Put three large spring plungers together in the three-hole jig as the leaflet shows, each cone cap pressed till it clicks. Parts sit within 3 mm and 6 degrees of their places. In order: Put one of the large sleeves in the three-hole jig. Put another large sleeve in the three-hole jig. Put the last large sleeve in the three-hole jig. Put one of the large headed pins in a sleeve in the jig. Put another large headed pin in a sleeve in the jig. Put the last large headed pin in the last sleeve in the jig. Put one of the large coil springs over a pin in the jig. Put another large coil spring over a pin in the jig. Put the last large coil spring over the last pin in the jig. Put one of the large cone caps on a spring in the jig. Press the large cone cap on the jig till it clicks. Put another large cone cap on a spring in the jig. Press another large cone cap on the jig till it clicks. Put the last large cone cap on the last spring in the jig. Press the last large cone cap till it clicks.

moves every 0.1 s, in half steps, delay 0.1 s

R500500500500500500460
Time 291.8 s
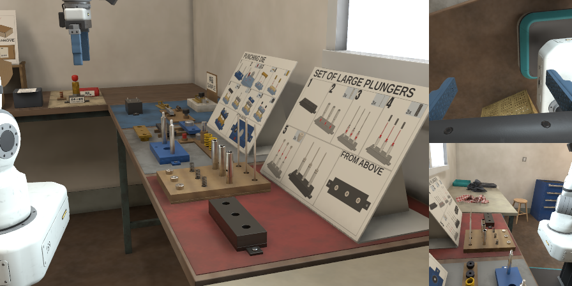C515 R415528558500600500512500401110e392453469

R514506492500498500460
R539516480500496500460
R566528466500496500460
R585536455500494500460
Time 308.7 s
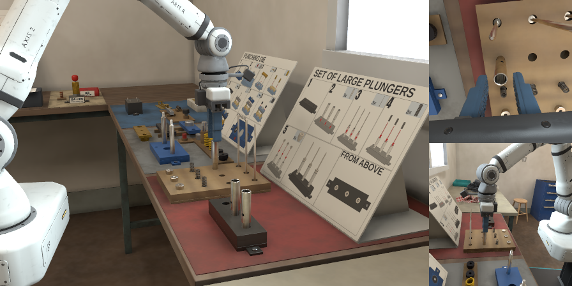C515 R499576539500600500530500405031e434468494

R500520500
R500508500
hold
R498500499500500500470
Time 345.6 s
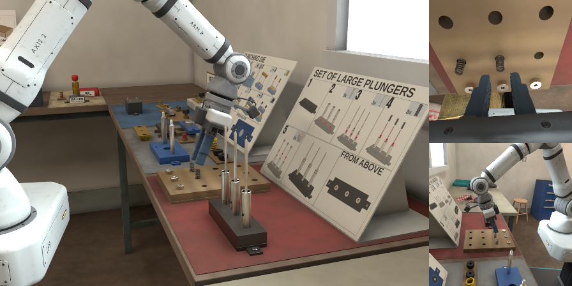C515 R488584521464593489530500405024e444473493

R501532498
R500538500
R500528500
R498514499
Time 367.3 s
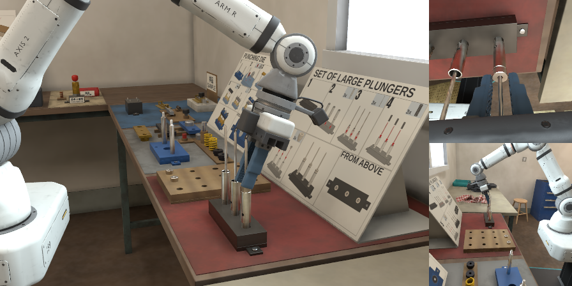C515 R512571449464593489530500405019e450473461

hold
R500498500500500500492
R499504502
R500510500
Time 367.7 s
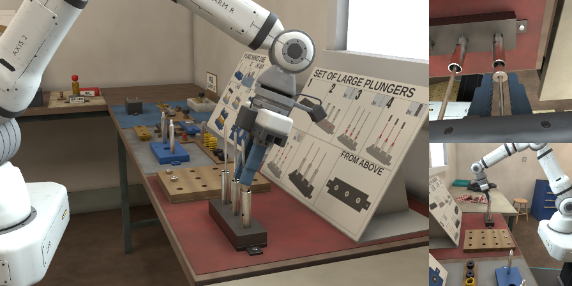C515 R511570449464593489530500405019e450472461

R500520500
R500528500
R500528500
hold
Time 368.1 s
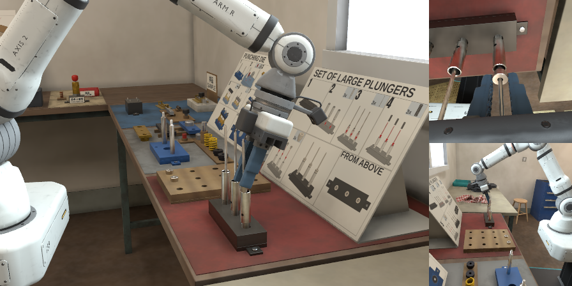C515 R511572449464593489530500405019e451473460

R497508501
hold
hold
R502504501
R504500500500500500510
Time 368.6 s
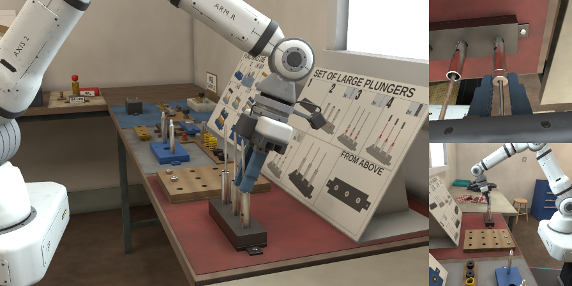C515 R511573449464593489530500405019e451473461

R504500500500500500505
hold
hold
R498498499
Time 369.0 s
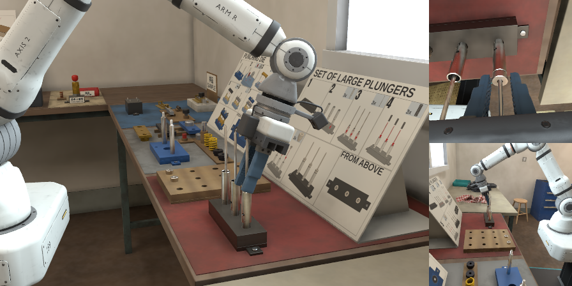C515 R512573449464593489530500405024e451474461

R497486498
R494476498
R496480500
hold
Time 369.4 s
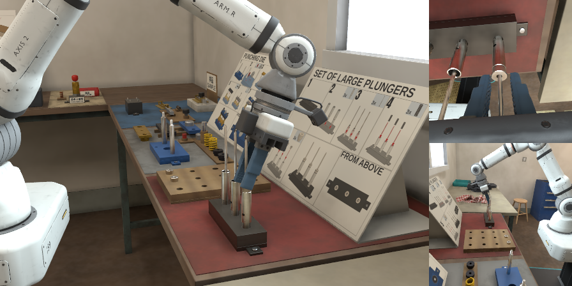C515 R511571449464593489530500405024e450472461

R500498500
hold
hold
hold
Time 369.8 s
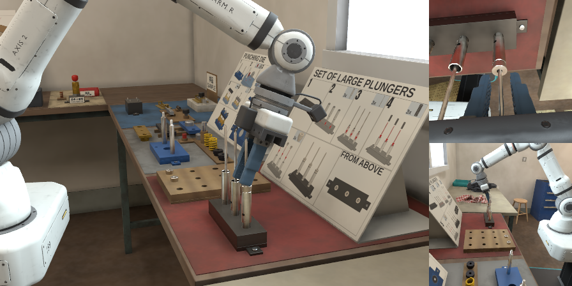C515 R511570449464593489530500405024e450472461

R500500500500500500489
hold
hold
hold
R500502500
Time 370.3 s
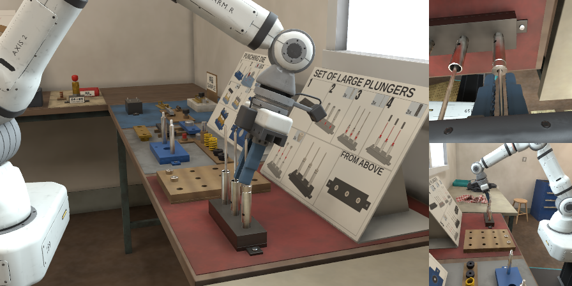C515 R511570449464593489530500405013e450472461

R500506500
R500514500
R500524500
R500526500
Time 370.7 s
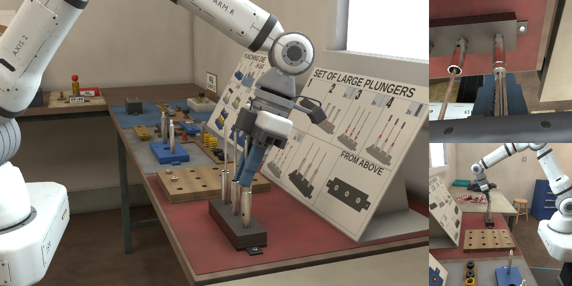C515 R511571449464593489530500405013e450472461

hold
hold
R498510499
R498498499502500501513
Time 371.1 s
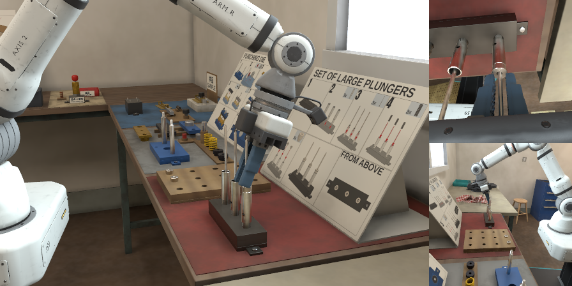C515 R511571449465593489530500405013e451473461

R498496499
R500496500500500500500
hold
R500498500
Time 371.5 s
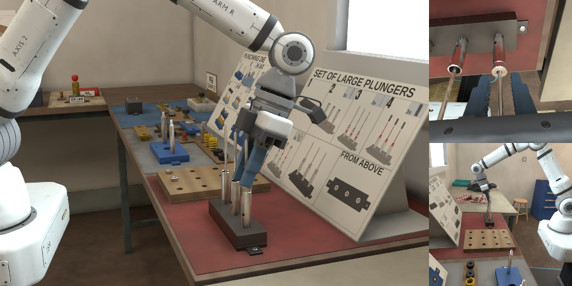C515 R511571449464593489530501405026e450473460

hold
R500500500
R506510502
R510518504
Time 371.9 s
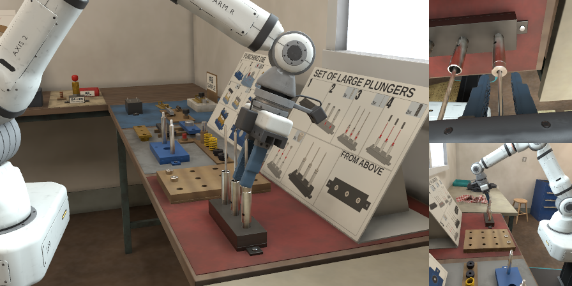C515 R512571449464593489530501405026e451473460

R508516503
hold
R500500500
R500500500500500500474
hold
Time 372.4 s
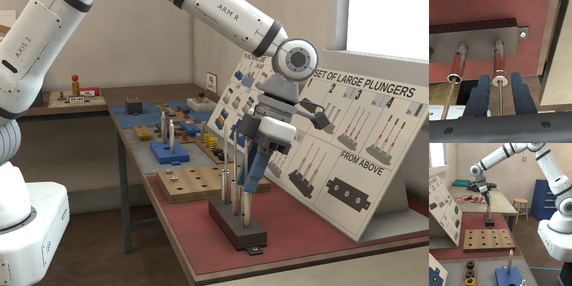C515 R513573449464593489530501405026e452474461

hold
hold
hold
hold
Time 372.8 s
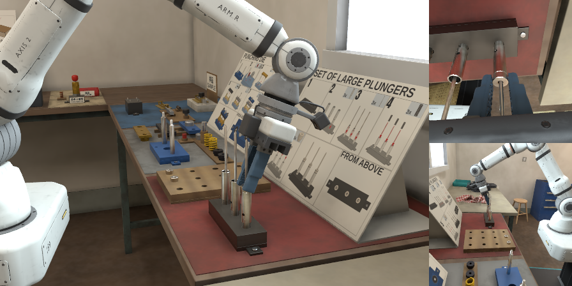C515 R513573449464593489530501405019e452474461

R500498500
R500490500
R500482500
hold
R500492500
R500498500
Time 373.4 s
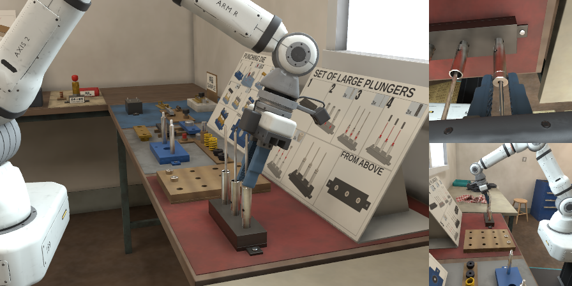C515 R513571449464593489530501405019e451473461

hold
hold
R500508500
R500514500
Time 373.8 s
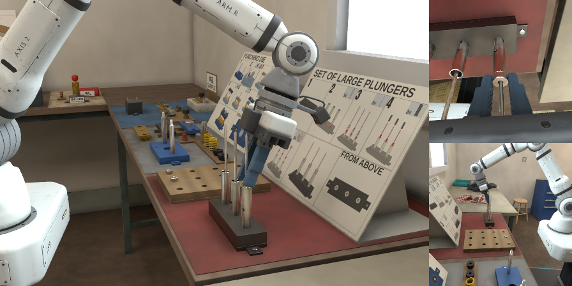C515 R513571449464593489530501405019e451473461

R500512500
R500506500500500500513
hold
hold
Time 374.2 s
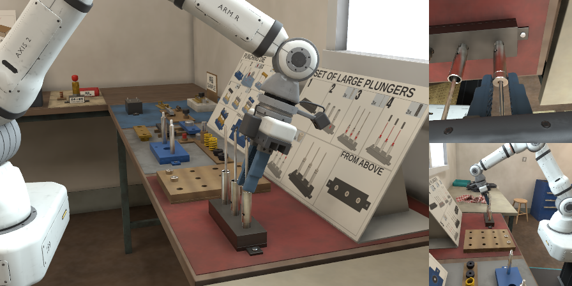C515 R513573449464593489530501405019e452474461

hold
R503498502
R522492509
R540486523
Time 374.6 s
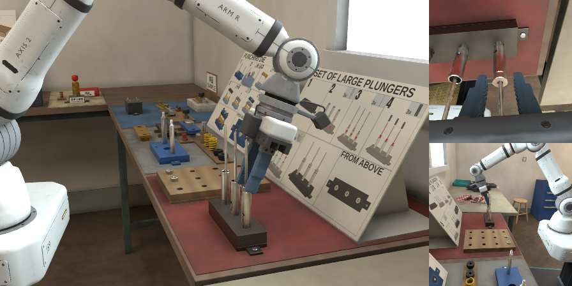C515 R513573449464593489530501405032e452474461

R530488554
R504492588
R480494606
R470496607
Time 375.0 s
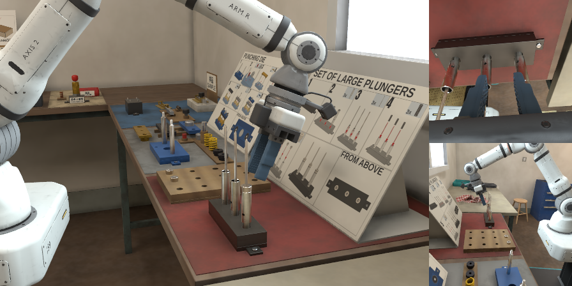C515 R517571462464593489530500405032e455476465

R466500606
R463502607
R455508601
R444514592
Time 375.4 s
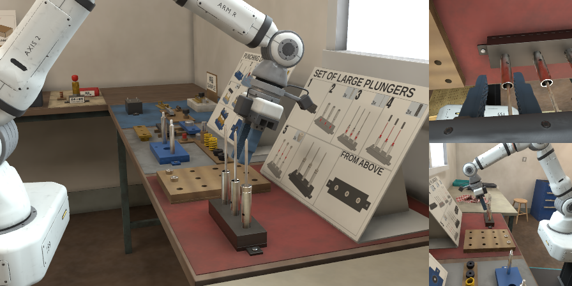C515 R510571484464593489530500405032e451473474

R430524581
R421530573
R416534565
R415534562
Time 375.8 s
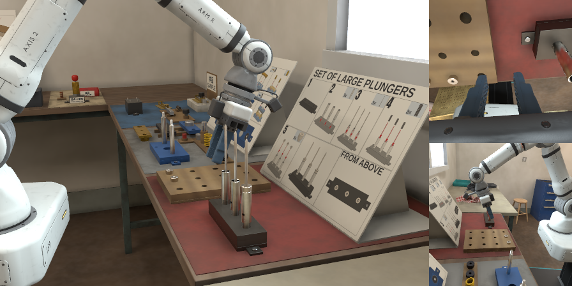C515 R496576501464593489530500405032e445470482

R415536562
R419534560
R433528550
R450520537
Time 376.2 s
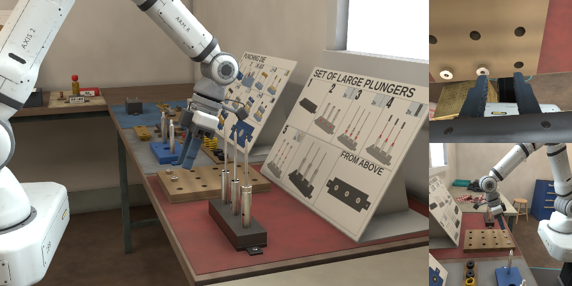C515 R479583513464593489530500405032e438468487

R473512521
R490504508
hold
R501498498500500500500
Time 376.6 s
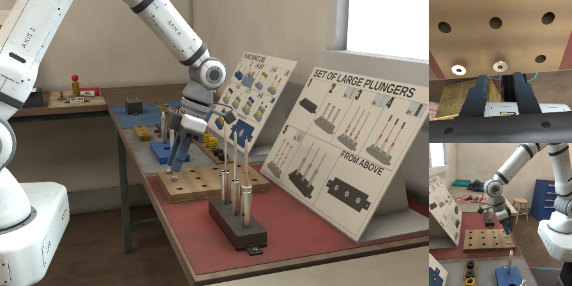C515 R474586517464593489530500405032e436467490

R500502500
R500516500
R500530500
R500532500
R500526500
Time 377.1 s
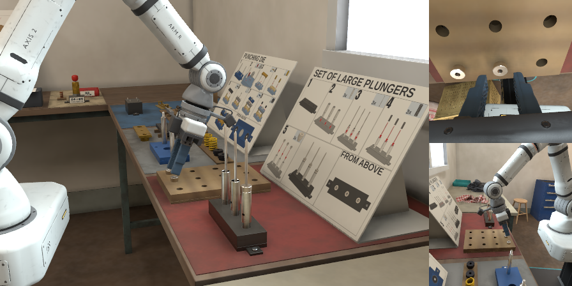C515 R474590517464593489530500405032e439469491

R500514500
hold
hold
R498498499500500500468
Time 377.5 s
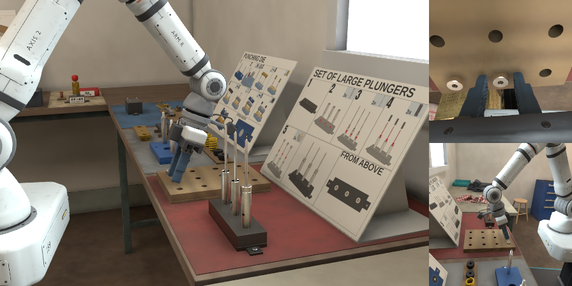C515 R474592517464593489530500405032e440470492

hold
R500500500
hold
hold
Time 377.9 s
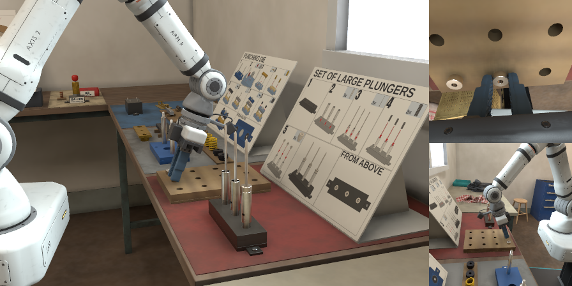C515 R474592517464593489530500405019e440470492

hold
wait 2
R502472497
R505440492
R516412475
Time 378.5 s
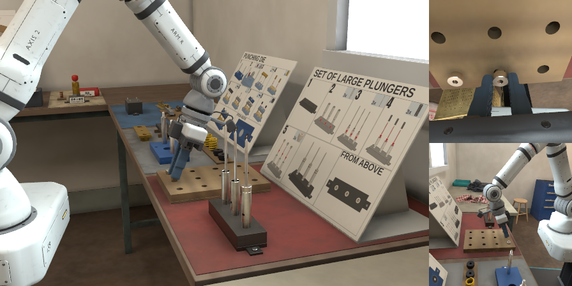C515 R475589516464593489530500405019e439469491

R530404457
R541402443
R544406438
R545408436
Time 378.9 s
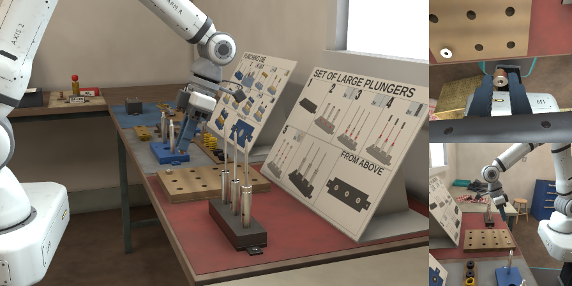C515 R481569507464593489530501405019e432463483

R546410435
R550418428
R555430421
R562446414
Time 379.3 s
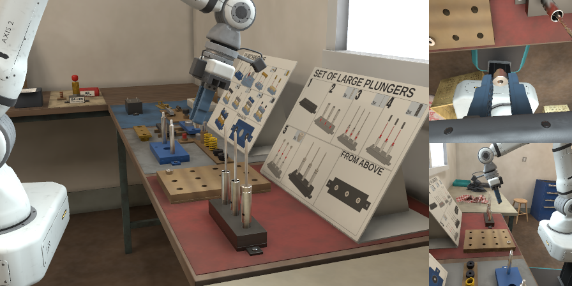C515 R491552493464593489530501405019e429461476

R565462409
R568480404
R567492405
R558498420
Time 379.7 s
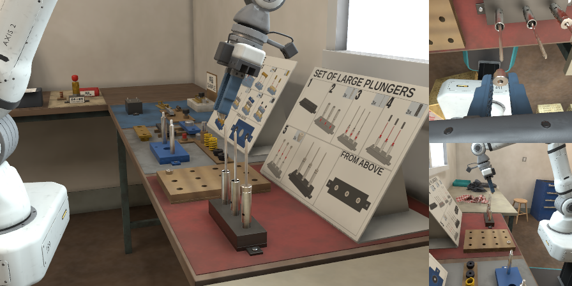C515 R504545474464593489530501405019e435464471

R543502440
R523502467
hold
R500498500
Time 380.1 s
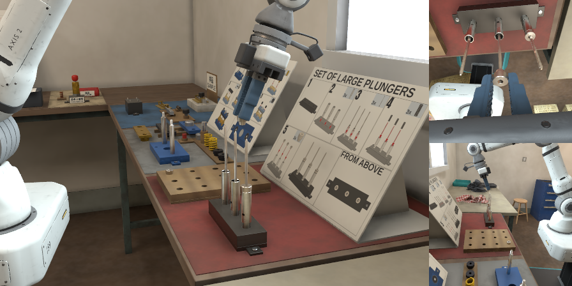C515 R512545464464593489530501405019e442467467

hold
R498502499
R488508497
R478514493
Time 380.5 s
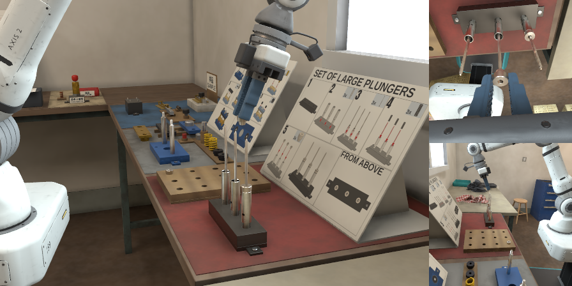C515 R511545464464593489530500405019e442467467

R483518494
R492526497
R500540500
R500556500
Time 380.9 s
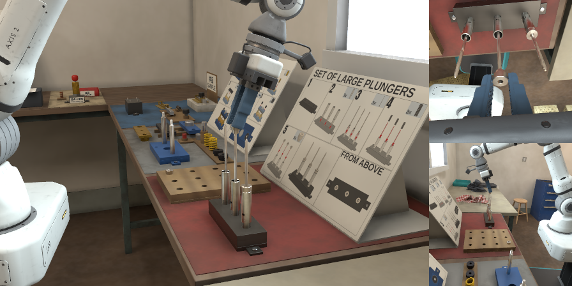C515 R508550463464593489530500405019e441466466

R500572500
R500580500
R500572500
R500556500
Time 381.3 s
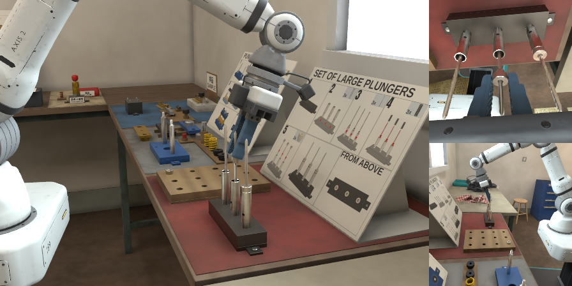C515 R509564463464592489530500405019e445469466

R497540501
R500530500
R500516500
R500506500
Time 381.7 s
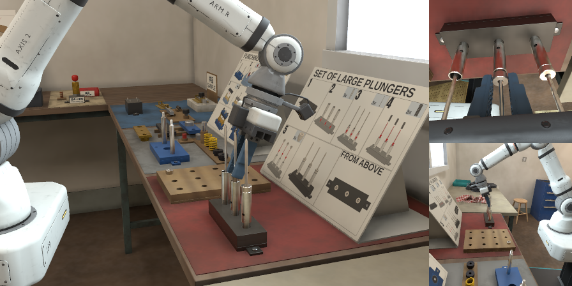C515 R508573463464593489530500405019e449471467

hold
hold
R500500500500500500510
R500500500500500500505
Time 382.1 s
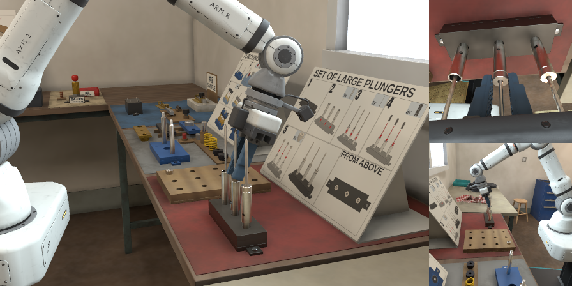C515 R508573463464593489530500405019e449471467

hold
hold
R498498499
R494488498
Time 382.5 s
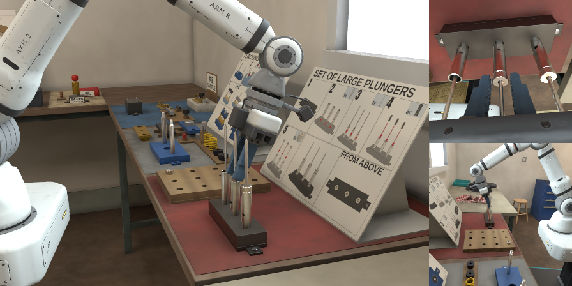C515 R508573463464593489530500405024e449472467

R490478496
R492482497
R497492498
hold
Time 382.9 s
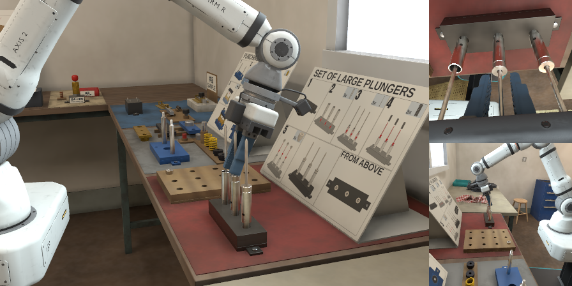C515 R507570462464593489530500405024e447470466

R500498500500500500489
hold
hold
hold
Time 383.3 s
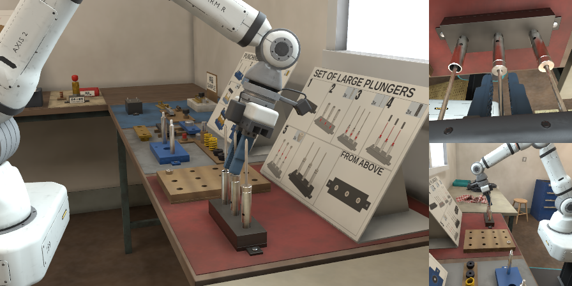C515 R507570462464593489530500405013e447470466

R500502500
R500506500
R500510500
R500518500
